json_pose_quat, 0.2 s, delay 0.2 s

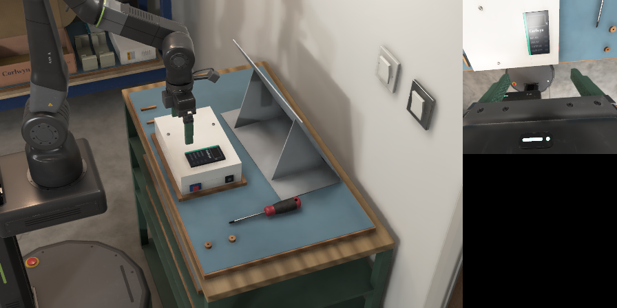R 390 -145 227, 0 0 -100, 0 -100 0, 110. Base. Camera 19 -1503 1370, 26 70 -66, 94 -34 1
{"arm": {"position": [0.390, -0.145, 0.227], "rotation": [0.001, 1.000, -0.001, 0.000], "gripper": 0.110}, "base": [0.000, 0.000, 0.000]}

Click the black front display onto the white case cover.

{"done": true}
